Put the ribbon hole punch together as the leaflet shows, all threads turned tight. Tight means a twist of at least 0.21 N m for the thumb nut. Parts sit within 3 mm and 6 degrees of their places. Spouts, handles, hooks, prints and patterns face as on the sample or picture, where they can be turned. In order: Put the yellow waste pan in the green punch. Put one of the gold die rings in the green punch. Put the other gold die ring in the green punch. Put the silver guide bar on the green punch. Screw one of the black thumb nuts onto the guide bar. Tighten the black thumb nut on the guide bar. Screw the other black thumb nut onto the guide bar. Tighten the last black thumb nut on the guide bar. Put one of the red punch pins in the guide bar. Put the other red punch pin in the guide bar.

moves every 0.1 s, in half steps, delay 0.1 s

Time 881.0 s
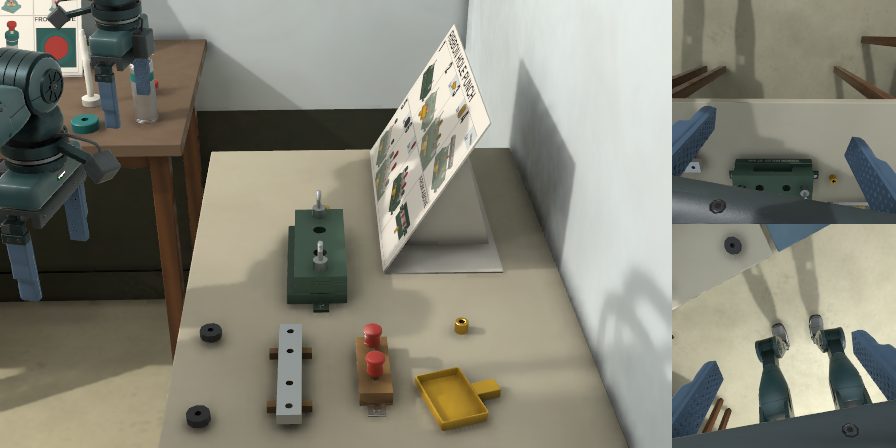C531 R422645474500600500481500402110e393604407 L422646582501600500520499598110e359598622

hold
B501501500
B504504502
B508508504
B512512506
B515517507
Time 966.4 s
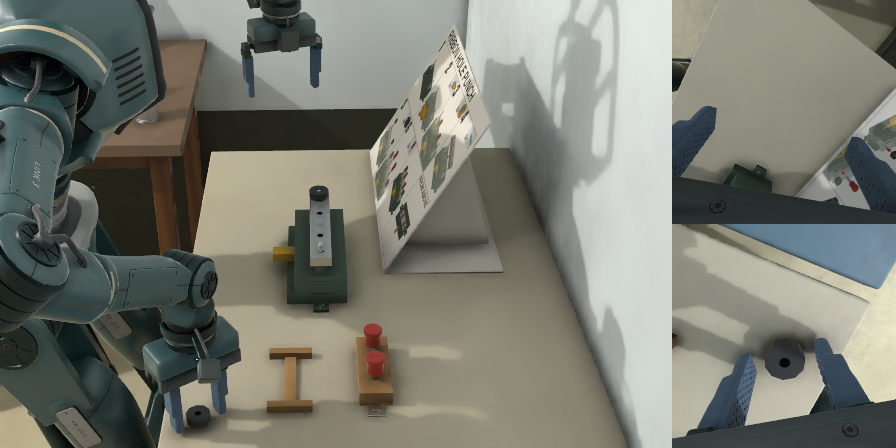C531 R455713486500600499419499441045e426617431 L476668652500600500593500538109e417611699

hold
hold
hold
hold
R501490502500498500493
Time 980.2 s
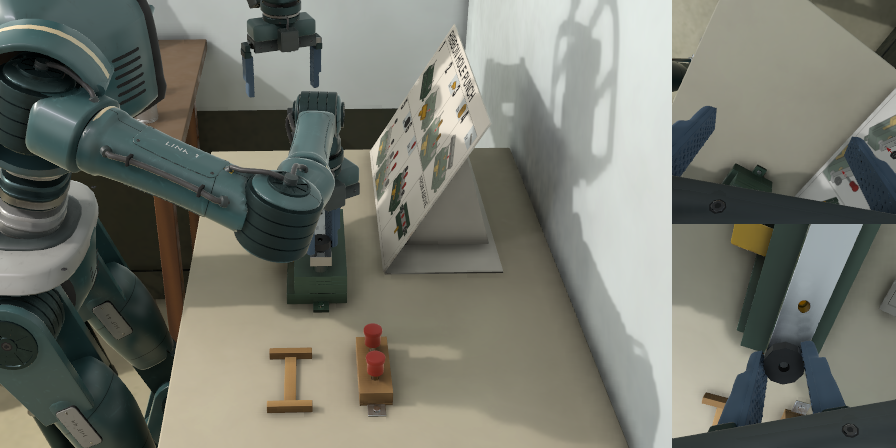C531 R494692557500600499583501556030e483634484 L476668652500600500593500538109e417611699

R501500502502500499510
R501500502502500499508
R498500501
hold
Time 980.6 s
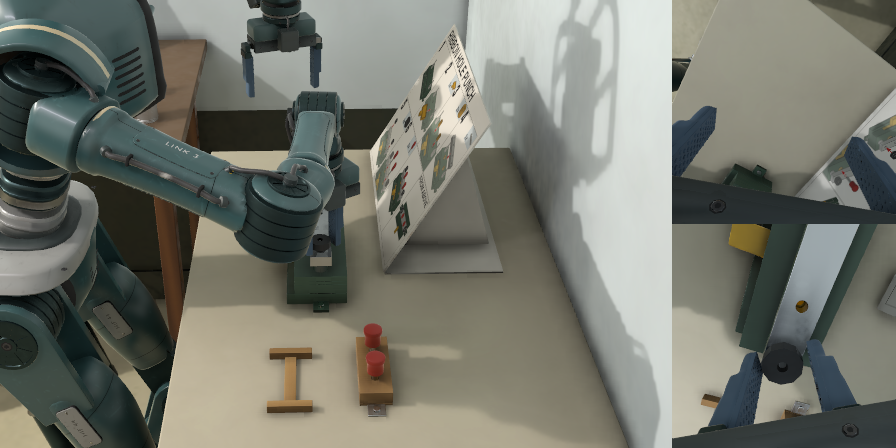C531 R494692557500600500583500556038e483634483 L476668652500600500593500538109e417611699

R500500500498496501500
R500500500498462501500
R500500500500418500500
R500500500502396499500
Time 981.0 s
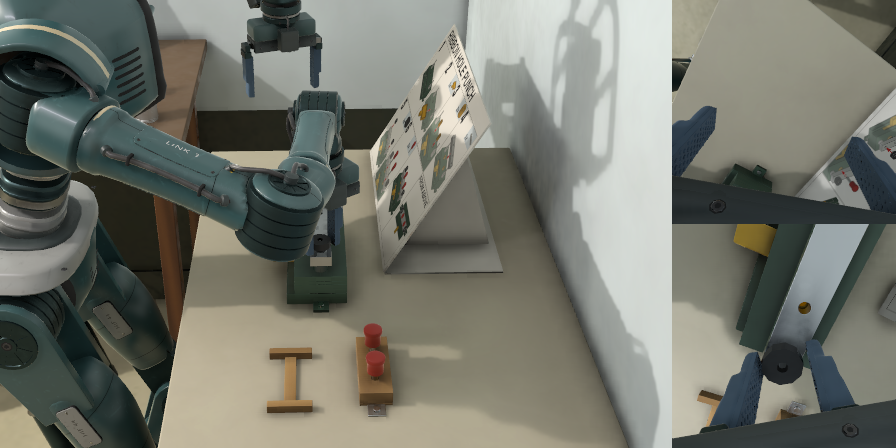C531 R494692557500600499570501572038e484632484 L476668652500600500593500538109e417611699

R499500498500390500500
R500500500500390500500
R500500500500390500500
R500500500500390500500
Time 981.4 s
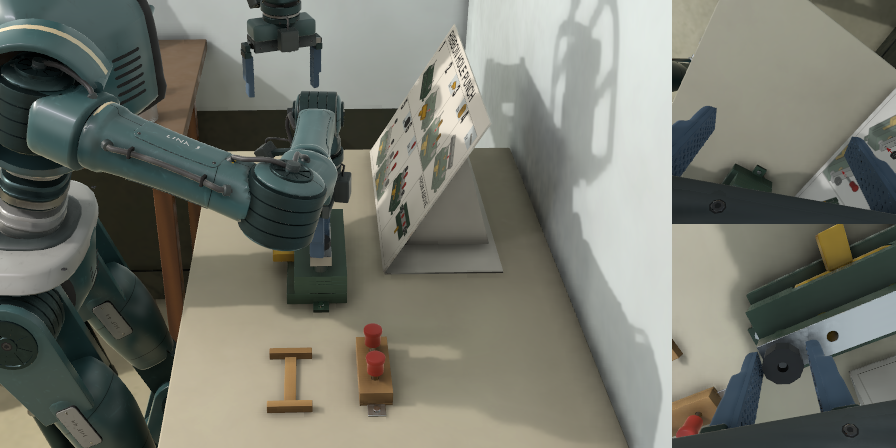C531 R494692557500600499505501600038e484630484 L476668652500600500593500538109e417611699

R500500500500390500500
R500500500500390500500
R500500500500388500500e505478504
R500500500500388500500
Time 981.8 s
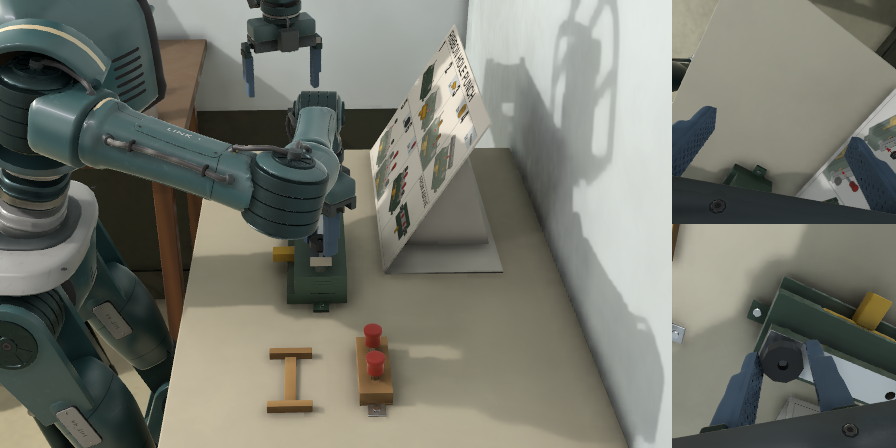C531 R493692557500600499422500563038e486625484 L476668652500600500593500538109e417611699

R500500500500390500500
R500500500500390500500
R500500497500390500500
R500500500500390500500
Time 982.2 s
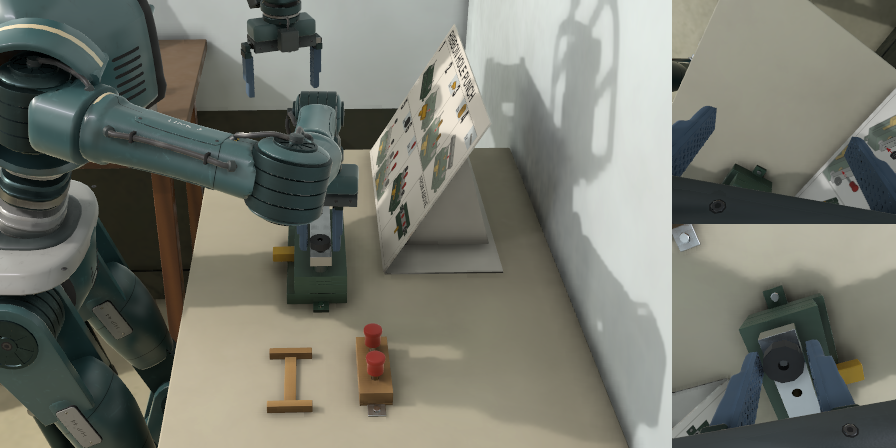C531 R494692557500600499401500484038e486622485 L476668652500600500593500538109e417611699

R500500500500390500500
R500500500500390500500
R500500500500390500500
R500500500500390500500
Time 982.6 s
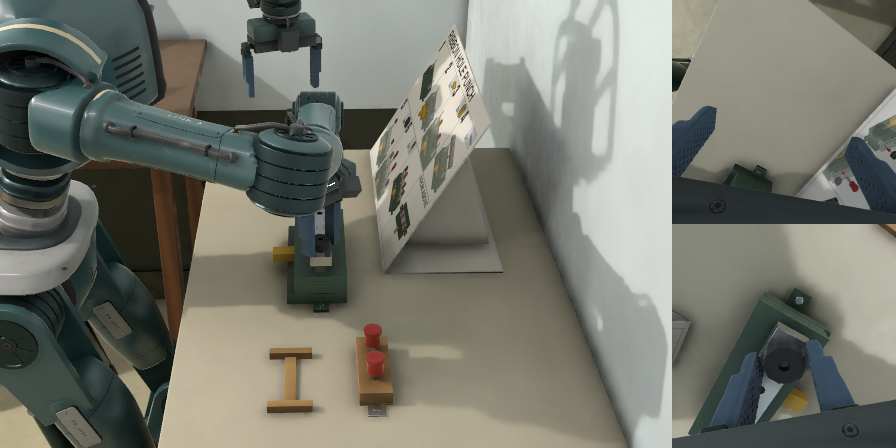C531 R494692557500600500446500416038e487620485 L476668652500600500593500538109e417611699

R500500500500390500500
R500500500500390500500e502484503
R500500500498390501500
R502500499498390501500
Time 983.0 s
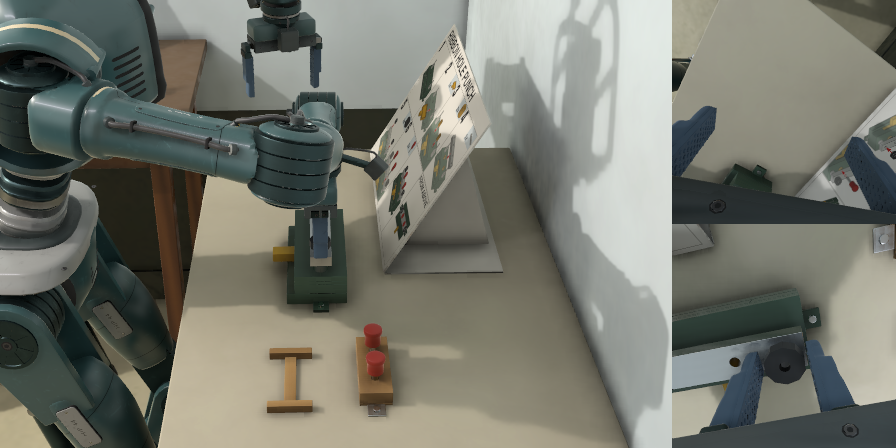C531 R494692557500600500526500403038e487617486 L476668652500600500593500538109e417611699

R500500500500392500500
R500500500500426500500
R500500500500470500500
hold
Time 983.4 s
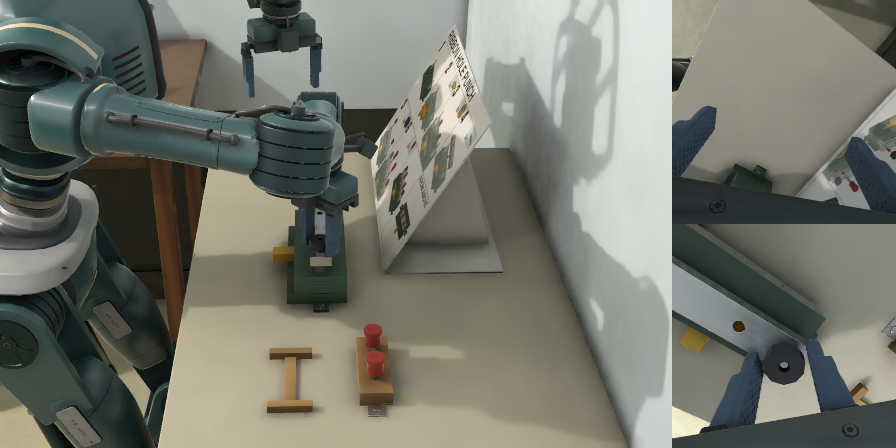C531 R494692557500600499579500438038e487616486 L476668652500600500593500538109e417611699

R500500500500502500487
R500500500500502500500
hold
hold
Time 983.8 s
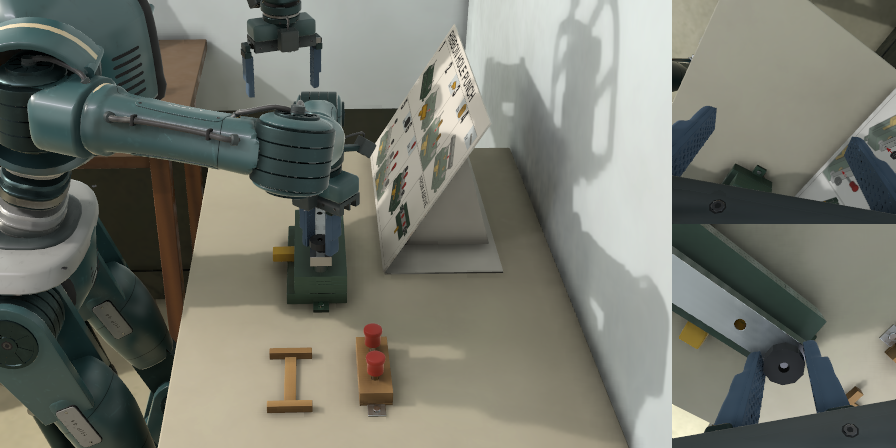C531 R494692557500600499579500439030e487616486 L476668652500600500593500538109e417611699

R500500500500504500500
R500500500500538500493
R500500500500580500504
R500500500500604500500
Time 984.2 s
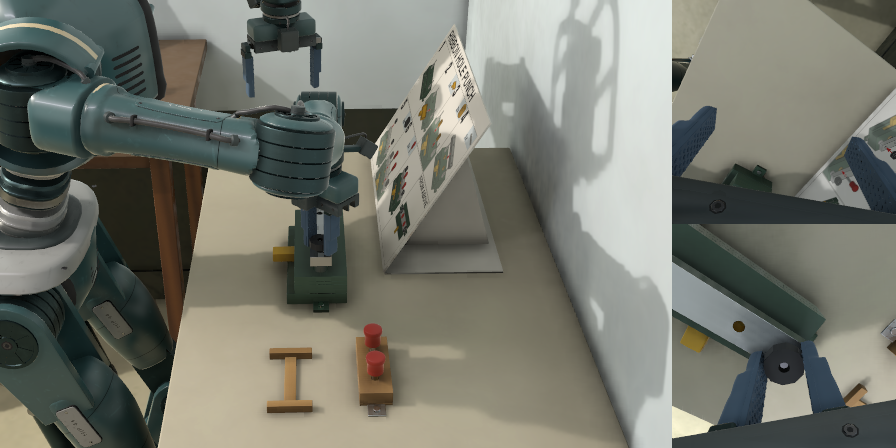C531 R494692557500600499571500430029e487616486 L476668652500600500593500538109e417611699

R500500500500610500500e500502500
R500500500500610500500
R500500500500610500500
R498500501500610500500
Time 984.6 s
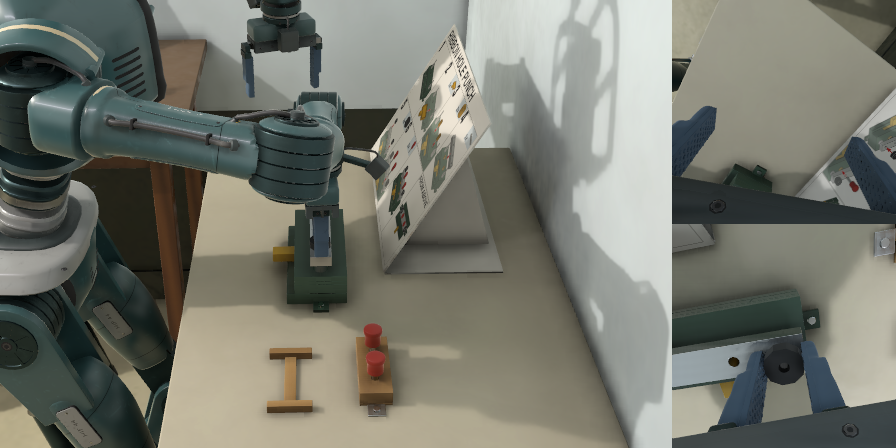C531 R494692557500600499488499401030e487618485 L476668652500600500593500538109e417611699

R498500501500610500500
R498500501500612500500
R498500501500612500500
R500500503500610500500
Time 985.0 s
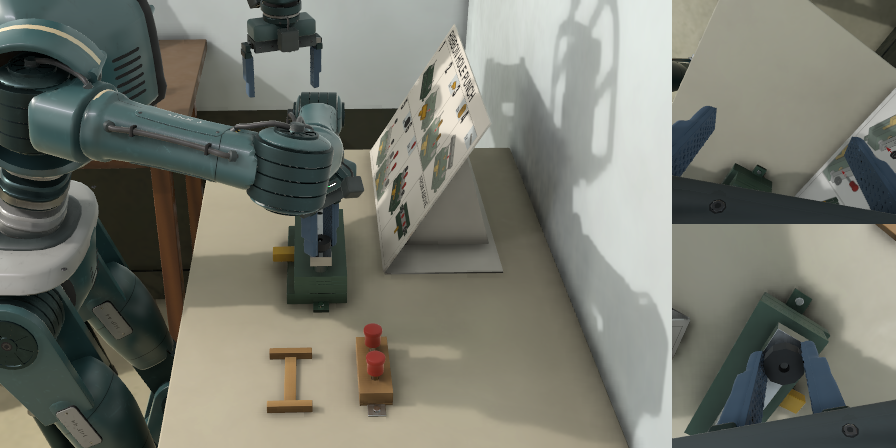C531 R494692557500600499418500443030e486621485 L476668652500600500593500538109e417611699

R500500503500610500500
R500500503500610500500
R500500503500610500500
R500500503500610500500
